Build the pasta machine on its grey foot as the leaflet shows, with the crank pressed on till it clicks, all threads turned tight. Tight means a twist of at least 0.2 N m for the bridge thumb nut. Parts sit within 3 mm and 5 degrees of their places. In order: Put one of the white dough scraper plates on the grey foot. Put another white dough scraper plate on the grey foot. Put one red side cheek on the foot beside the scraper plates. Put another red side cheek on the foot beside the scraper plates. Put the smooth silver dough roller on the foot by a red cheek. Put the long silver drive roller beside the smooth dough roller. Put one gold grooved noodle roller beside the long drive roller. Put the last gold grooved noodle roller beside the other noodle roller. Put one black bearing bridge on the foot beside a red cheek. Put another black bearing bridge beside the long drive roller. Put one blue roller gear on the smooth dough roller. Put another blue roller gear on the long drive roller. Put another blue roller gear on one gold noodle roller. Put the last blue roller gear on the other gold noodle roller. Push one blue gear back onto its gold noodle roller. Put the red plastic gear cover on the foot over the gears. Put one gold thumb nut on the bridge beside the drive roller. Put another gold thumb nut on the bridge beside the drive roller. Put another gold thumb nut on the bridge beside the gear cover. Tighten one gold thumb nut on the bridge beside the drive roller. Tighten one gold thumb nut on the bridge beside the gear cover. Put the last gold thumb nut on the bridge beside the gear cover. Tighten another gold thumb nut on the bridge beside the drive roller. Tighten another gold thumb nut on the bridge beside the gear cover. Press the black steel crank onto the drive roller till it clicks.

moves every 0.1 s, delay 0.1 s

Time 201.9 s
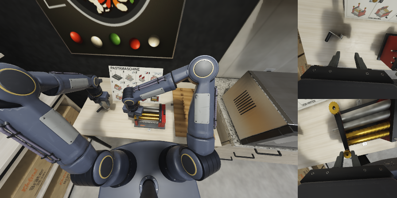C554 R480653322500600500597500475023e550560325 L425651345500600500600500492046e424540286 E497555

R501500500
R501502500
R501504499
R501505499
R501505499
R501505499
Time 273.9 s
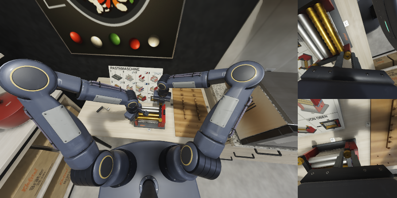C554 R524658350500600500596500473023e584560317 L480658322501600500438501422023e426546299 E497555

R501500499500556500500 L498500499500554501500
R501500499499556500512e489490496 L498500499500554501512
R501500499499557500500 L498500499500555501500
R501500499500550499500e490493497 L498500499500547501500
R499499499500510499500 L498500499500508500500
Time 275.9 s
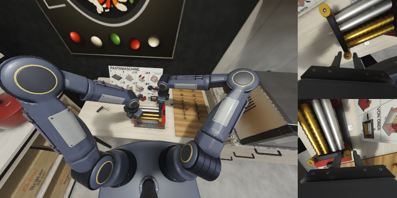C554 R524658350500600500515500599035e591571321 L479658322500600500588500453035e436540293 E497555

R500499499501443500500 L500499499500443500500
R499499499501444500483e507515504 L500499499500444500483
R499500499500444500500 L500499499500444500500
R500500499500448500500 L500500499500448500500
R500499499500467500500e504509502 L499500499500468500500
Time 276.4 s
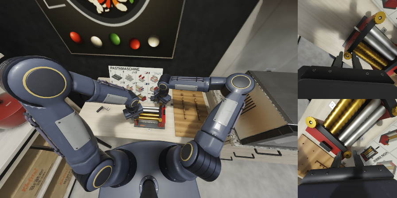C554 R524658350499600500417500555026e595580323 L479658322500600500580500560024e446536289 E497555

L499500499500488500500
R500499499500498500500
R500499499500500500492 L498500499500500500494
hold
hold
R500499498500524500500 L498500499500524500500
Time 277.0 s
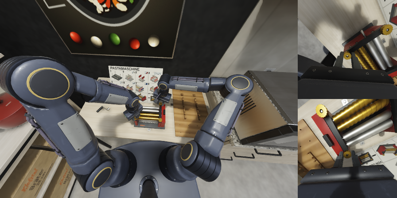C554 R524658350499600500411500546025e595581324 L479658322500600500572500569023e446536288 E497555

R500499498500547500500e496489497 L498500499500547500500
R500499499500557500500 L498500499500557500500
R500499499500558500500e495486496 L498500499500558500500
R500499499500558499500 L498500499500559500500
R500499499500557499500e492486497 L499500499500558500500
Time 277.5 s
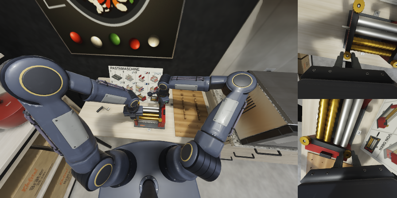C554 R524658350500600500485500599025e592574322 L479658322500600500598500482023e439539292 E497555

R500500499500557500500 L499500499500558500500
R500500499500557500500e492487496 L499500499500557500500
R500500499500558500500 L499500499500558500500
R500500499500556500500e491488497 L499500498500556500500e483509509
R500500500500556500500 L499500498500557500500
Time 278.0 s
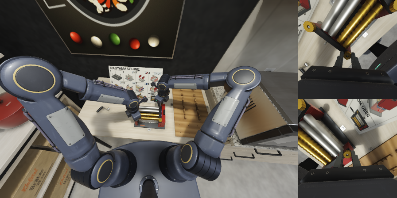C554 R524658350500600500579500562025e588567319 L479658322500600500533500405023e432542296 E497555

R500500500500556500500 L499500498500557500500
R500500500500557500500e490489496 L499500498500557500500
R500500500500556500500 L499500498500556500500
R501500500500557500500 L499500498499556500500
R501500500500558500500e489489496 L498500498499558500500
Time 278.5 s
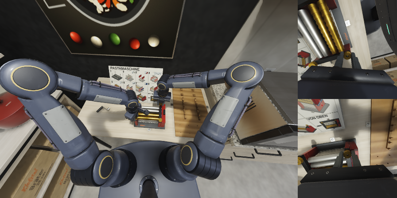C554 R524658350500600500593500464025e582559317 L479658322500600500435500424023e425547300 E497555

R501500500500556500500 L498500498500557500500
R501500500500556500510 L498500498500556500512
R501500500500557499500e488490496 L498500498500556500500
R501500499500550499500 L498500498500549500500
R501500499500511499500 L500500499500511500500
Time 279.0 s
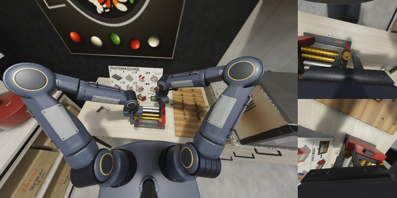C554 R524658350500600500519500402035e577554314 L479658322500600500401500514035e418553304 E497555

R500499499500468500500e507507504 L501500499500469500500
R501499499500447500500 L501499499500447500500
R501499499500443500500 L501499499500443500500
R500500499500444500500e513514507 L500499499500444500500
R500500499500443500500 L500499499500443500500
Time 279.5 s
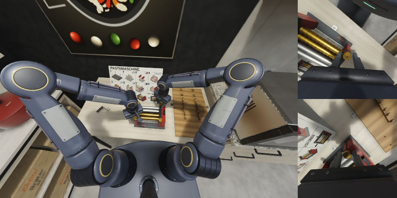C554 R524658350500600500585500448035e582559316 L479658322500600500422500437035e424548300 E497555

R500500499500444500500 L500500499500443500500
R499499499500443500500e511514506 L500500499500443500500e511492495
R500499499500443500500 L500499499500444501500
R500500499500444500500 L500499499500444501500
R500500499500443500500e509515506 L500499499500443500500
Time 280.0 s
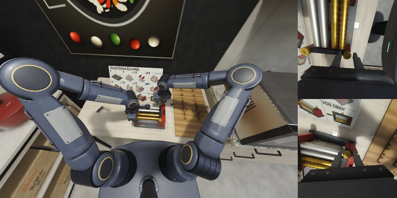C554 R524658350500600500593500537035e586564318 L479658322500600500504500400035e429544298 E497555

R500499499500443500500 L500500499501443500500
R500499499500444500500e510516505 L500500499500443500500
R499499499501444500500 L500499499500444500500
R499500499501444500500 L499499499500444500500
R500500499500444500500e508515505 L500499499500444500500
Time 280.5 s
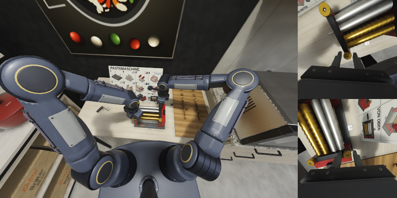C554 R524658350500600500505500600035e592573321 L479658322500600500593500462035e438539293 E497555

R500500499500442500500 L500500499500443500500
R500499499500442500484e507516505 L500500499500443500483
R500499499500444500500 L500500499500444500500
R500499499500451500500 L499499499500451500500
R499500499500489500500e501504501 L500499499501489500500
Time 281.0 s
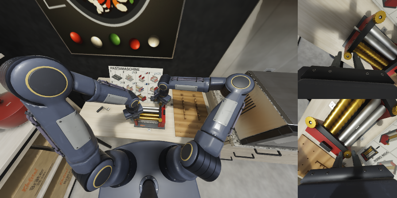C554 R524658350500600500418500557025e595580323 L479659322500600499581501559035e446537289 E497555

R500500499500532500500 L500499499501532500500
R500500499500553500500e495489497 L499500498500554500500
R500500499500558499494 L499500498499558500500
R500500499500557499500e493487497 L499500498500557500493
R500500499500556500500 L498500498500558500500
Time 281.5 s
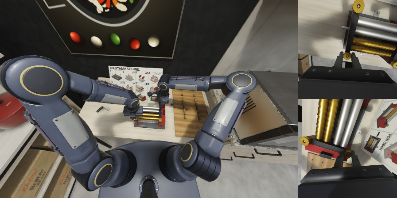C554 R524658350500600500485500599023e593574322 L479658322500600500598500483025e440539292 E497555

R500500499500557500500e493488497 L498500498500559501500
R500500499500558499500 L498500498500559501500
R500500499500558499500e491487497 L498500498500559501500e482509510
R500500499500556500500 L498500498500558501500
R500500500500557500500 L498500498499558501500
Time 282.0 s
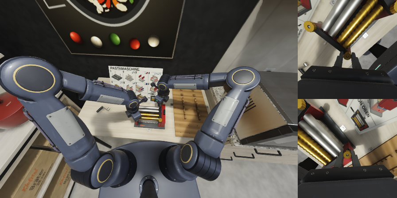C554 R524658350500600500572500570023e589569320 L479658322500600501543500410025e433542295 E497555

R500500500500556500500e491488497 L498500498499558501500
R500500500500556500500 L498500498500558500500
R500500500500557500500 L498500498500558500500
R501500500500557500500e490489495 L498500498500558500500
R501500500500557500500 L498500499500558501500
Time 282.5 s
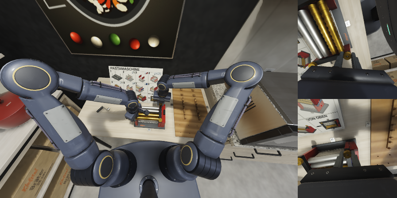C554 R524658350500600500593500463023e583560317 L480658322501600500435500424025e425548300 E497555

R501500500500556500500 L498500499500557501500
R501500500500557500512e489490496 L498500499500558500510
R501500499500557500500 L498500499500559500500
R501500499500553499500 L498500499500554500500
R501500499499533499500 L499500499500534500500
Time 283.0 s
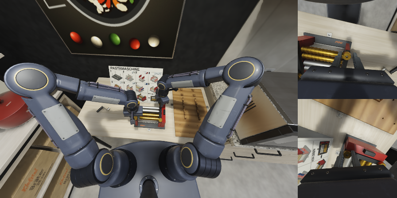C554 R524658350500600500518500402023e577554314 L479658322500600500401500515035e418554304 E497555

R501500499500513500500 L500500499500513500500
hold
L501499499500500500500
hold
hold
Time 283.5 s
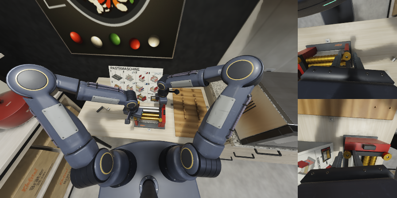C554 R524658350500600500506500400035e576553314 L479659322500600499404500527035e418554305 E497555

hold
R500499499500477500500e507507504 L500500499500478500500
R500499499500454500500 L500500499500457500500
R500499499500444500500e513513507 L500499499501448501500
R500499499500443500500 L500499499500447501500
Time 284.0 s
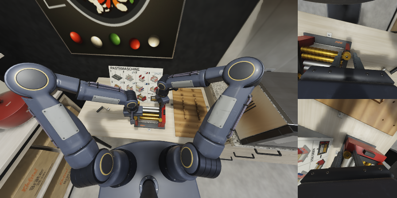C554 R524658350500600500557500418035e580557315 L479659322500600500403500477035e421551303 E497555

R500500500500444500500 L500499499500448500500
R500500500500444500500e511514506 L500500500501447500500e509492495
R500500499500444500500 L500500499501448500500
R500499499501443500500e512515506 L500499499500447500500
R499499498501443500500 L500499499500447500500
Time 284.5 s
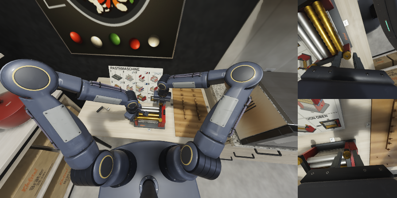C554 R524658350500600500600500507035e586563318 L479659322500600500464500407035e427546299 E497555

R500500499500444500500 L500499499500448500500
R500500499500444500500e509515506 L500500499500448500500
R500499499500443500500 L499500499500446500500
R500499499500443500500e509516505 L500499499500447500500
R500500499500443500500 L500499499500447500500
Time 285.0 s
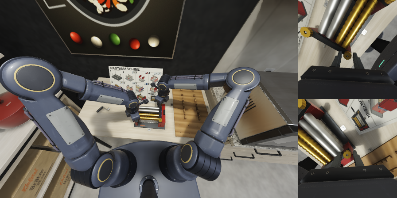C554 R524658350500600500553500585035e590569320 L479659322500600500549500413035e432543296 E497555

R500500499501444500500 L500499499500448500500
R500499499501444500500e507515505 L500499499500447500500
R499499499500442500500 L500500499500446500500
R500500499500444500500 L500500499500448500500
R499500499501444500500e505515504 L499500499500448500500
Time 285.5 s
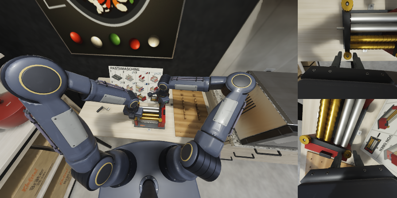C554 R524658350499600500445500584035e594578323 L479659322500600500600500500035e441539292 E497555

R500499499501443500500 L499499499500447500500
R500499499500443500500e505515504 L500499498500447500500
R499499499500443500483 L500499499500447500484
R500500499500443500500e503515504 L500500499500447500500
R500500499501447500500 L500500499500451500500
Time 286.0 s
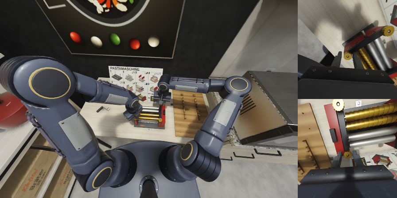C554 R524658350500600499400499494035e597585325 L479659322500600500555500583035e448536288 E497555

R500500499501467500500 L500499499500469500500
L499499499
R500499499500498500500
hold
R500499499500500500494
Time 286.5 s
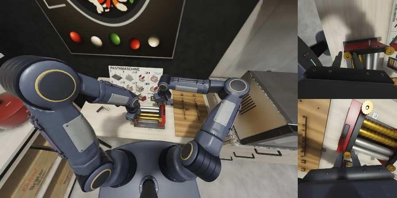C554 R524658350499600500406499465024e597587325 L479658322500600500531500595025e451535287 E497555

hold
hold
R500499499500523500500e499498500 L500500498500521501494
R500499499500547500500 L500500498500543501500
R500499499500557500500e496488498 L500500498500553500500
R500499499500557500500 L500500498500554500500
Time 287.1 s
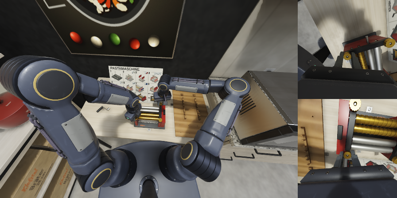C554 R524658350499600500400499497024e597585324 L479659322499600500557500582023e449536288 E497555

R501499499499556500500e494489498 L499500498500554500500
R501499499499556500500 L499500497499553500500
R501499499500558500500e494487497 L499500497499555500500
R501499499500558499500 L499500497500555500500
R501499499500557499500e493487497 L498500497500554500500e482508509
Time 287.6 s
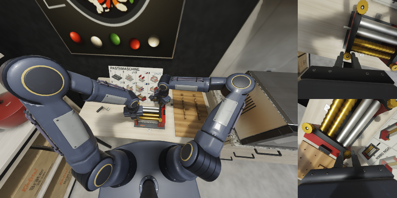C554 R524659350499600500456499590023e594577322 L479659322500600500599500489023e440539292 E497555

R501499499500558499500 L498500497499554500500
R501499499499557499500 L498500497499554501500
R501499499499556500500e492488497 L498500497500553501500
R501499499500557500500 L498500498500554501500
R501499499500557499500e491488497 L497500498499554501500
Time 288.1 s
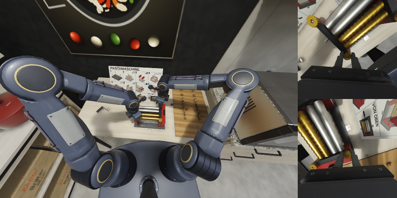C554 R524659350499600500555500584024e590569320 L480659322501600501548500412023e432543296 E497555

R501499499499558499500 L497500498499555501500
R500500499499554500500 L497500498500551500500
R499499499500495500500e501502501 L500500499500495500500
R500499499
R500499499500486500492
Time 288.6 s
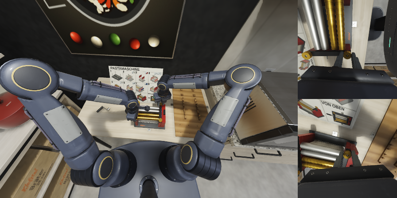C554 R524659350500600500588500547025e588567319 L479659322500600500503500400024e430544298 E497555

R500499499500500500504
hold
L501499499500503500500
L501499499500518500500
L501499499500538499500
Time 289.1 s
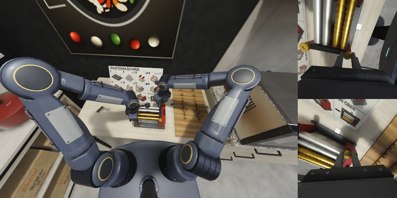C554 R524658350500600499587500549024e588567319 L479659322500600500502500400024e429545298 E497555

L500499499500550500504
L499500499500551500500
L499500499500541500500
L500500499500527500500
L500500498500520500500
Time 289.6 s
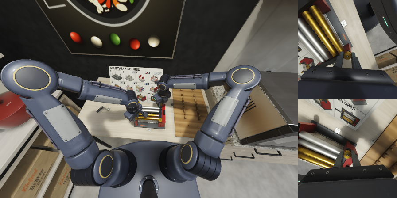C554 R524658350500600499587500549024e588567319 L479659322500600500431500427024e424548301 E497555

L500500498500518500500
L500500499500518500500
L500500499500519500500
L500500499500529500500
L500500499500542500500
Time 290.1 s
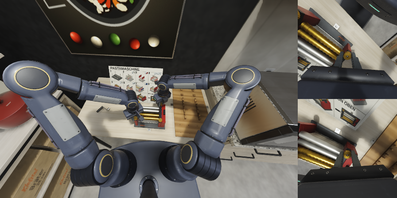C554 R524658350500600499587500549024e588567319 L479659322500600499411500455025e422550302 E497555

L499500499500549500500e487513508
L499500499500549500500
L499500499500536500500
hold
L499500498500503500500
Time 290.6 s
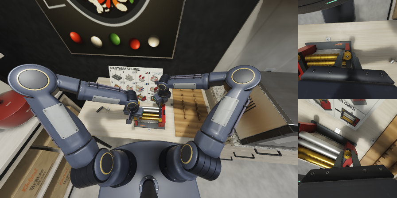C554 R524658350500600499587500549024e588567319 L479659322500600499404500527025e418555305 E497555

hold
L499500498500500500510
hold
hold
hold
L500499499500498500500
